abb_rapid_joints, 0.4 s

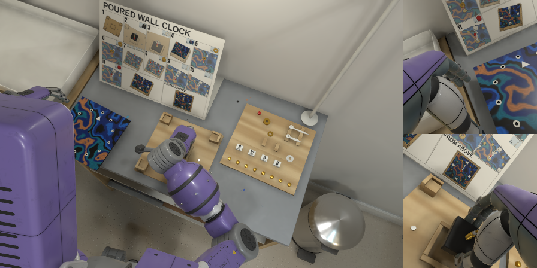R joints 56 26 -50 116 9 -96 59, 483 -78 60, 0 -1 -100, 99 -12 0, 51, tips 15 14 124, 24 80 125, 6 80 125, -10 43 56. L joints 79 83 -76 101 91 -31 10, 473 356 75, -6 -25 -97, -99 15 2, 89, tips 15 5 125, 21 -99 125, 4 -99 125, -12 -100 122. Torso joints 439. Base. Camera 152 -238 1033, 37 11 -92, 28 -96 0
T_ROB_R: MoveAbsJ [55.8,26.1,-49.6,116.4,8.9,-95.6,59.2], vmax, fine, tool0;
T_ROB_R: g_MoveTo 50.9;
T_ROB_R: Set_thumb [14.9,14.3,124.1];
T_ROB_R: Set_index [23.7,80.1,125.3];
T_ROB_R: Set_middle [6.4,80.2,124.9];
T_ROB_R: Set_ring [-10.3,42.8,56.1];
T_ROB_L: MoveAbsJ [78.9,82.6,-76.5,101.3,90.6,-31.2,9.6], vmax, fine, tool0;
T_ROB_L: g_MoveTo 89.3;
T_ROB_L: Set_thumb [15.1,5.1,124.9];
T_ROB_L: Set_index [21.0,-99.0,125.3];
T_ROB_L: Set_middle [4.1,-99.4,125.5];
T_ROB_L: Set_ring [-12.5,-100.1,121.6];
Set_torso [439.4];
Set_base [0.0,0.0,0.0];

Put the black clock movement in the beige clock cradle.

T_ROB_R: MoveAbsJ [54.0,25.4,-51.0,114.3,7.1,-92.9,59.6], vmax, fine, tool0;
T_ROB_R: g_MoveTo 36.0;
T_ROB_R: Set_thumb [15.5,31.5,121.4];
T_ROB_R: Set_index [23.3,71.4,124.6];
T_ROB_R: Set_middle [6.0,70.3,123.1];
T_ROB_R: Set_ring [-10.3,42.0,56.8];
T_ROB_L: g_MoveTo 89.4;
T_ROB_L: Set_thumb [15.3,5.3,124.8];
T_ROB_L: Set_index [21.0,-98.9,125.0];
T_ROB_L: Set_middle [4.0,-99.0,125.8];
T_ROB_L: Set_ring [-12.5,-99.4,121.6];
Set_base [-0.1,0.1,0.0];
